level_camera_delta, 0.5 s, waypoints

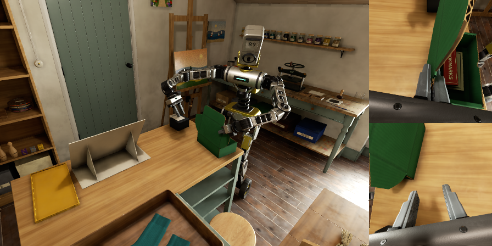R -4 616 1243, 46 84 -29, -56 3 -83, 40. L 249 660 1098, -48 63 60, 83 13 54, 3. Base. Camera 845, 2 48 88, 100 -4 0

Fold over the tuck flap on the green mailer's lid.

R512461497503502516520 L498499497501492497501 B500500500
